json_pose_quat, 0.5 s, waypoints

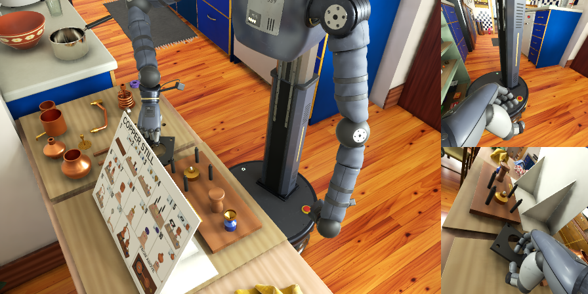R 433 -187 831, 0 0 -100, 73 68 0, 12, tips 17 29 106, 18 65 110, 6 45 63, -10 43 56, -22 42 51. L 113 367 584, -58 21 -79, 33 94 1, 37, tips 15 -21 124, 21 -72 126, 4 -73 125, -13 -73 121, -28 -75 109. Base. Camera 1017 637 1758, -53 -48 -70, -67 74 0
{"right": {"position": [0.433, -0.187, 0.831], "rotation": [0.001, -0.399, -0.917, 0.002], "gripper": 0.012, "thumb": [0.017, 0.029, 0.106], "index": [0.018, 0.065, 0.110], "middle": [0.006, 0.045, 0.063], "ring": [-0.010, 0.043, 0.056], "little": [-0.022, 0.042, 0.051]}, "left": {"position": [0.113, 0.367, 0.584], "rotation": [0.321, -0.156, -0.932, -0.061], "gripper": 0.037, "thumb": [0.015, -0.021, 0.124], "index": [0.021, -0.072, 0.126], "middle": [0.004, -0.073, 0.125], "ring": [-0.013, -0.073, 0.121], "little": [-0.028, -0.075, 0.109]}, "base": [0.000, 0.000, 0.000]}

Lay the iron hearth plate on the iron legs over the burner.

{"right": {"position": [0.434, -0.185, 0.812], "rotation": [0.001, -0.399, -0.917, 0.000], "gripper": 0.000, "thumb": [0.019, 0.047, 0.098], "index": [0.022, 0.044, 0.095]}, "left": {"thumb": [0.015, -0.020, 0.124], "index": [0.021, -0.073, 0.125]}}
